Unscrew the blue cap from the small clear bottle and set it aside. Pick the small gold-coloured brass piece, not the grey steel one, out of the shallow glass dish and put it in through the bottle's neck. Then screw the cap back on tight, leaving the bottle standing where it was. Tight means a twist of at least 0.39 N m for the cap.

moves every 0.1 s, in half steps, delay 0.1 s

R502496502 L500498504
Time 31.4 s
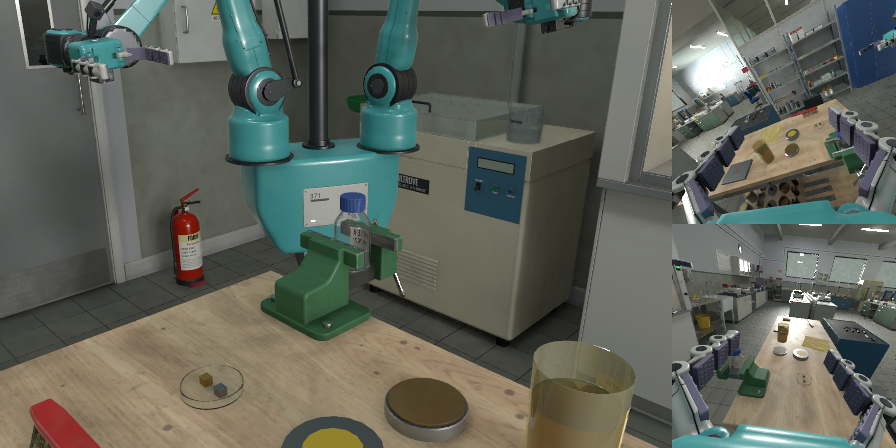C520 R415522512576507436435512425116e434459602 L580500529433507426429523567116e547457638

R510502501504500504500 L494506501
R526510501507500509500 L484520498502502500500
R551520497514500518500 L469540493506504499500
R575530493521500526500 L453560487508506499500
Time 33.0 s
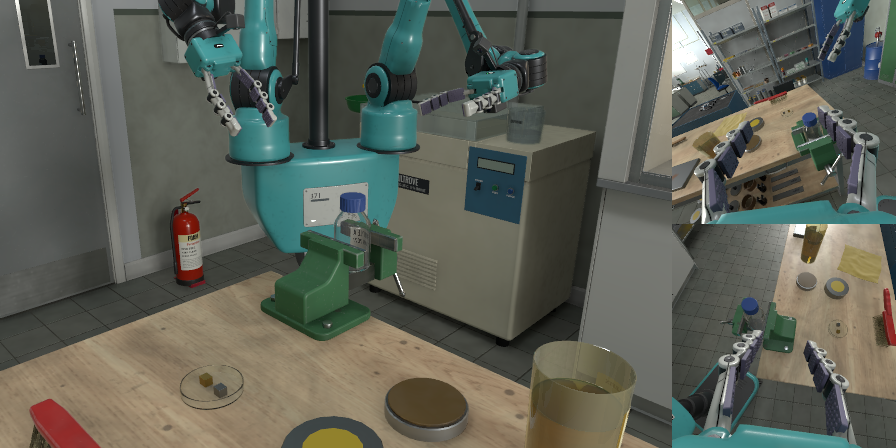C520 R464545506548578459428508431064e456457628 L547543519423522440441511580095e554462620

R600540490531500535500 L434584481511508495500
R599540492531500535500 L431584483513508495500
R600540490531500535500 L432584481512508497500
R600540490531500535500 L434586481512508497500
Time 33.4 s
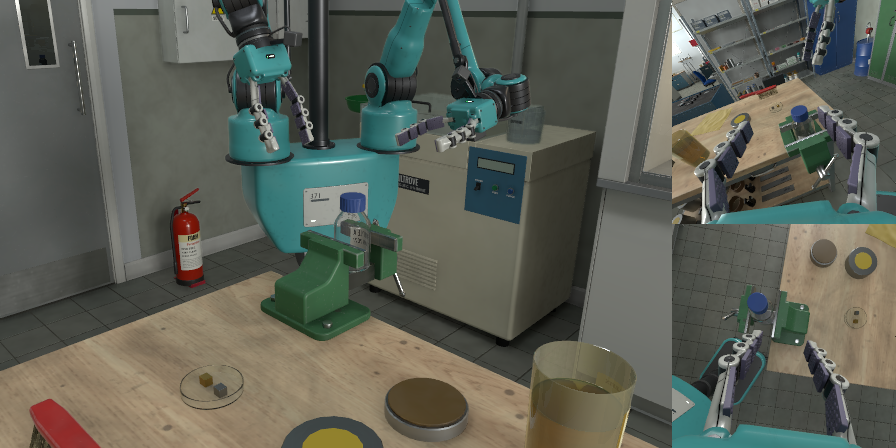C520 R480552505530592474426505433064e452456621 L536557515421527445445507583095e556467609

R600542490531500535500 L434586481512510497500
R599542492531502535500 L433586483513510495500
R589536493529502533500 L439576486511508495500
R573528495523500526500 L449562489508506497500
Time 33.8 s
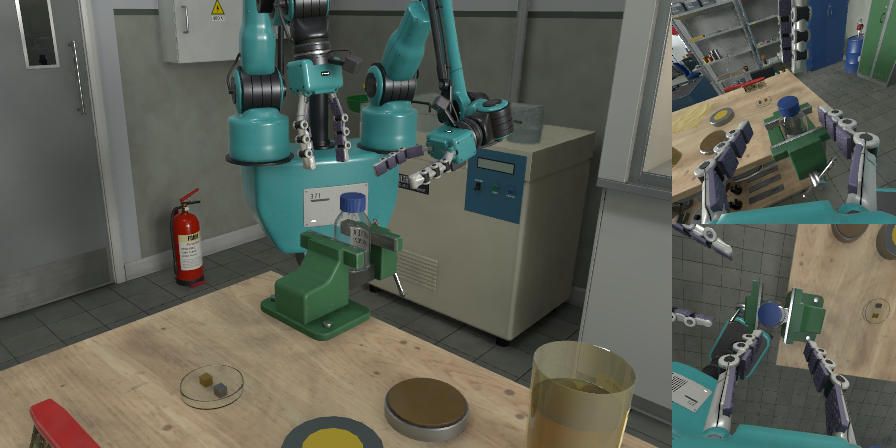C520 R497560503510599491425502434064e456457604 L525572511419532451449502586095e556474597

R548518499516500518500 L465540492
R526508501509500509500 L480520498504502498500
L492506501502502498500
hold
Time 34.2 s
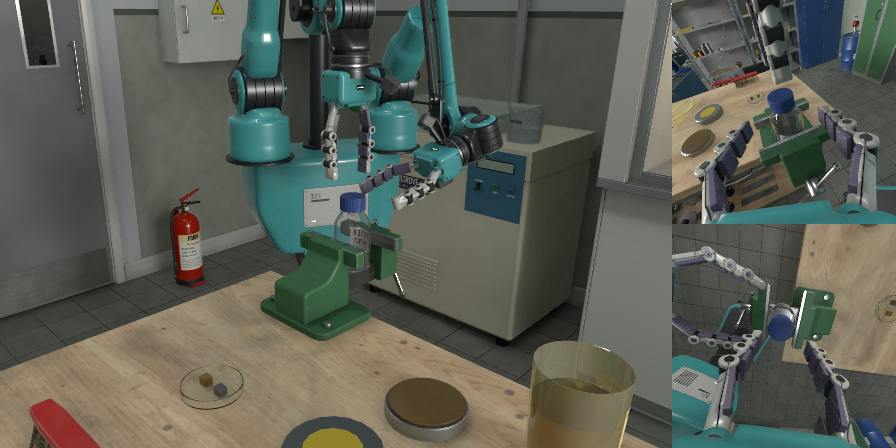C520 R505563502500600500425500434064e463460592 L520579510418534454451500587095e555479590

hold
hold
hold
L500496502
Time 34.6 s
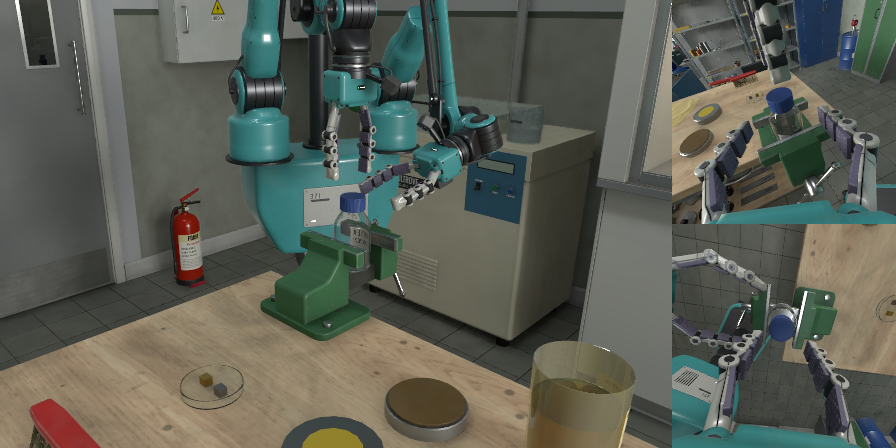C520 R505563502500600500425500434064e464460591 L520579510418535454451500587095e555479590

R500494504 L500494504
L500492504
R500494504
hold
hold
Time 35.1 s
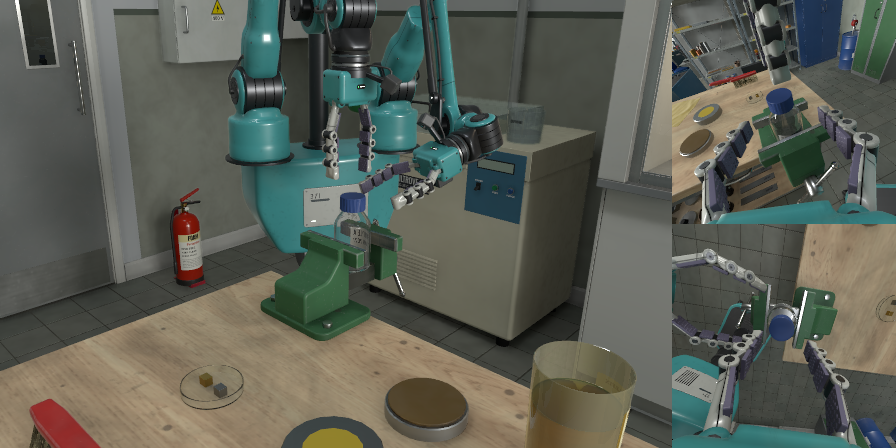C520 R505563502500600500425500434064e464460591 L520578510418535454451500587095e555479591

R500498502 L498500500
R502506502 L492508497
R504518504 L485518492
R508534503 L470534483
R508548503 L456546474
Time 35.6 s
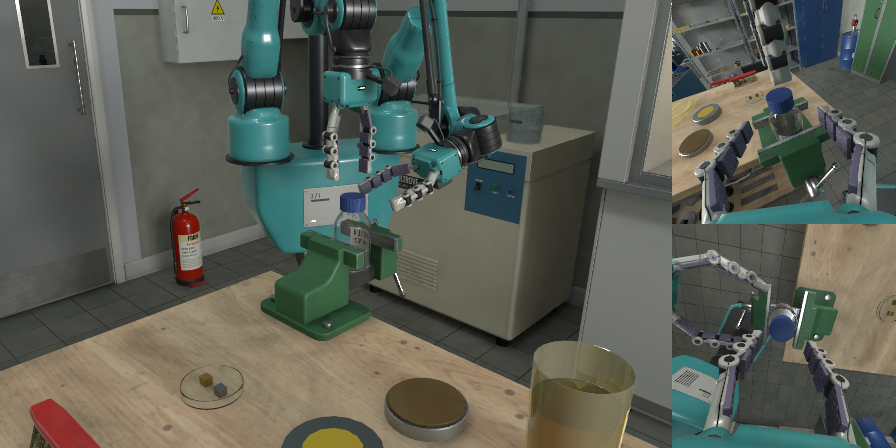C520 R505565502500600500425500434064e464460590 L518580509418534454451500587095e554481588

R508550503 L451548471
R504546502 L452540473
R502534502 L462528482
R502524504 L471516489
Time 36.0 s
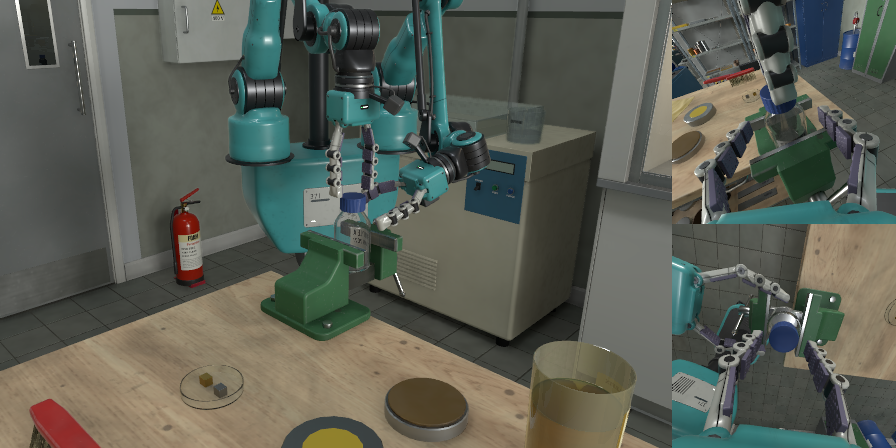C520 R506572502500600500425500434064e466462587 L512587505418534454451500587095e552487582

R500514504 L482508494
R500506502500500500460 L492502497500500500460
R500500502500500500460 L498498500500500500460
R500498502500500500460 L500498502498500500460
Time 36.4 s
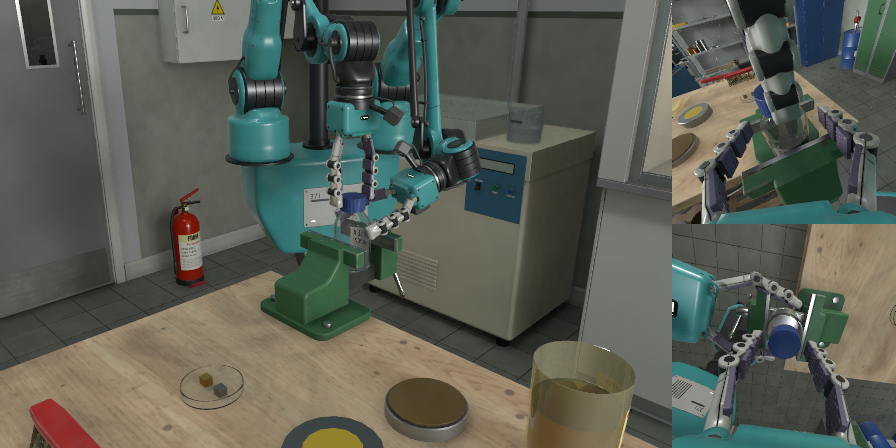C520 R506576502500600500425500434063e467463585 L508590503418534454451500587090e550489580

R500496502500500500460 L500496502498500500460
R502498502500500500490 L500498502498500500490
R500498502500500500490 L500498502500500500490
R500498502500500500490 L500498502500500500490
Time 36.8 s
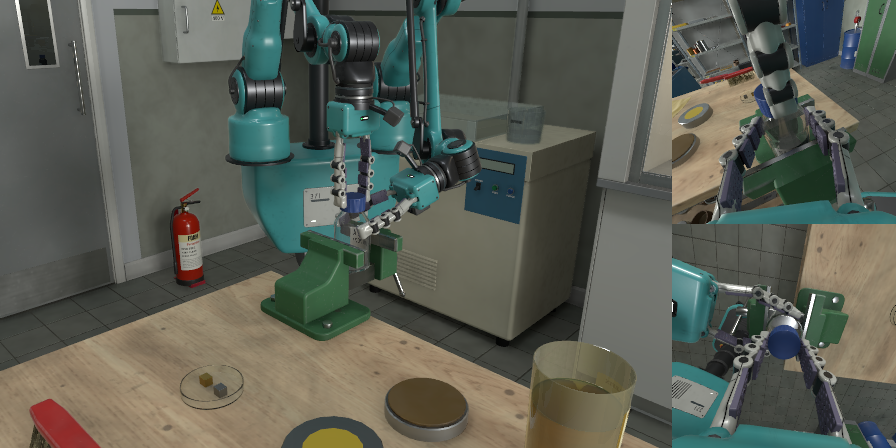C520 R506576502500600500425500434043e467463585 L508590503418534454451500587064e550489580

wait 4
R500496502500474500500
R500496502500442500500
R500496502500404500500
R500496502500378500500
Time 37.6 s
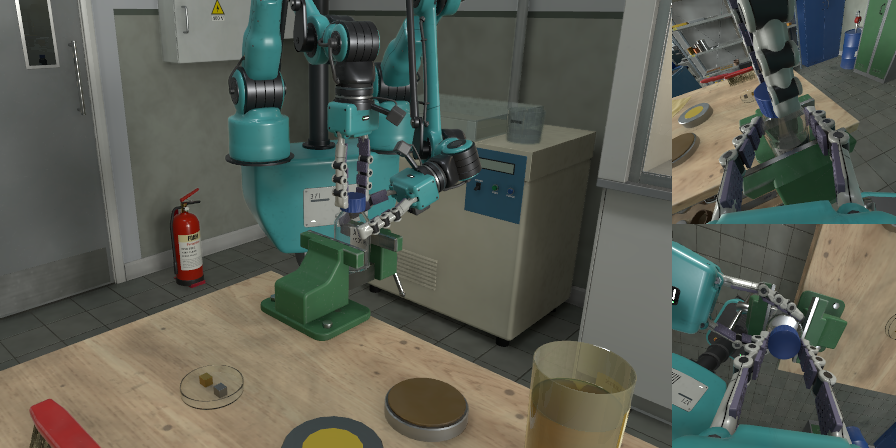C520 R506576502500600500443500418043e467463585 L508590503418534454451500587064e550489580

R500496502500362500500
R502496502500356500500
R502496504500354500500
R502496504500352500500
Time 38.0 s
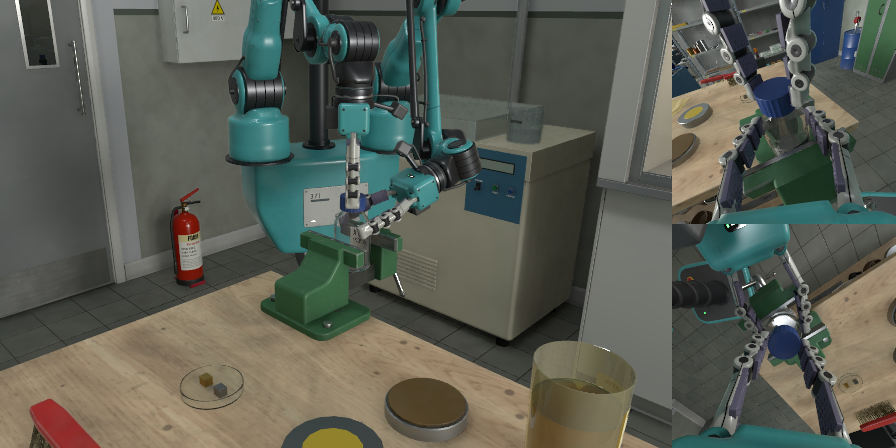C520 R506576502500600500518500402043e467463585 L508590503418534454451500587064e550489580

R500496504500352500500
R500496504502352500500
R500496504502352500500
R500496504502352500500
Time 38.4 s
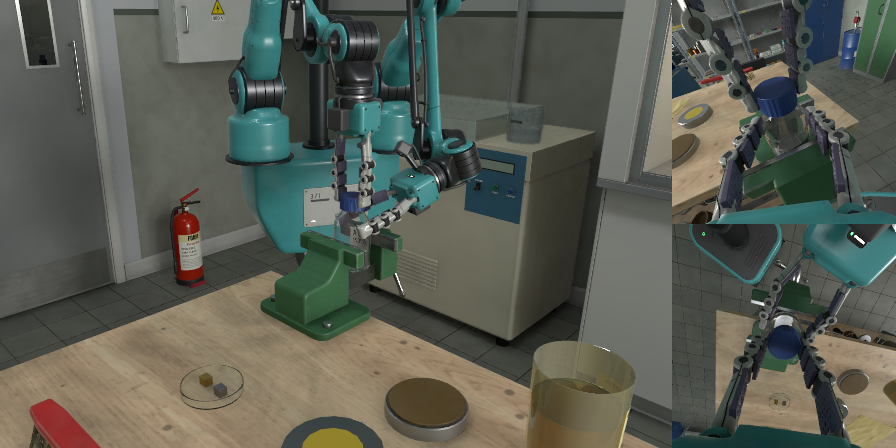C520 R506576502500600500578500438043e467462585 L508590503418534454451500587064e550489580

R500496504500352500500
R500496504500352500500
R500496504500354502500
R500496504500354502500
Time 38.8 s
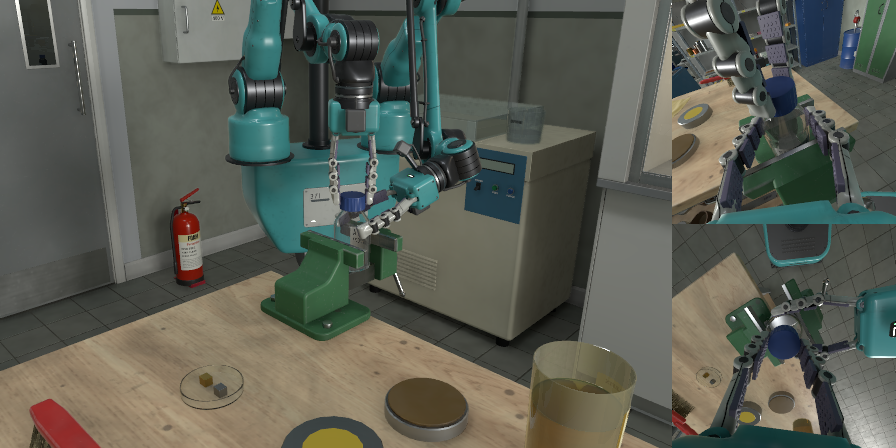C520 R507575502500600500597500526043e467462585 L508590503418534454451500587064e550489580

R500496504500352502500
R500496504500352502500
R498496504500352500500
R498496504500352500500
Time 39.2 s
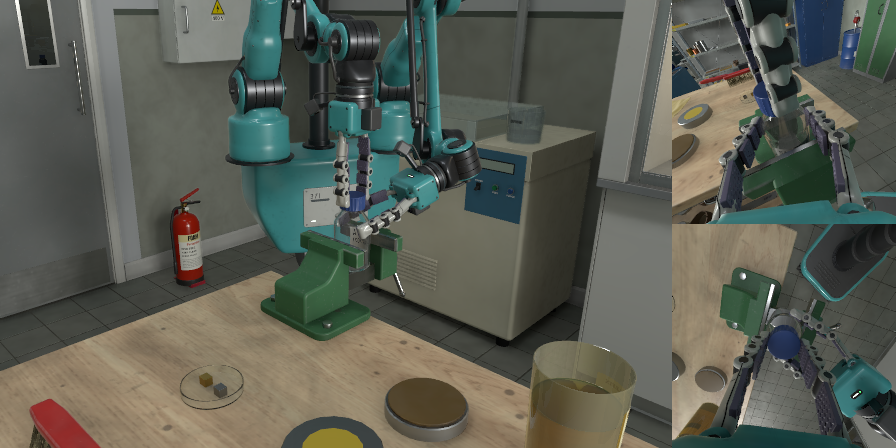C520 R507575502500600500547500588043e467462585 L508590503418534454451500587064e550489580

R498496504500352502500 L500498500
R498496504500352502500
R498496502500354502500
R498496502500354500500
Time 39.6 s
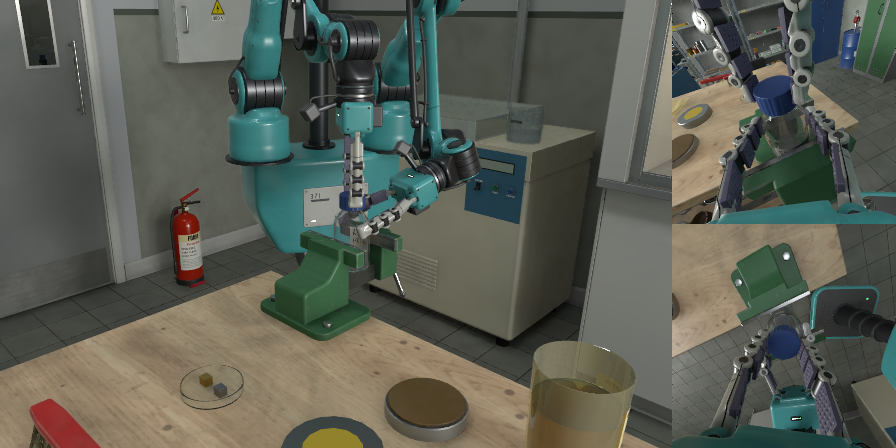C520 R507575502500600500467500594043e467462585 L508590503418534454451500587064e550489580

R498494502500354500500
R498494502500352500500
R500492502500352500500
R500492502500356500500
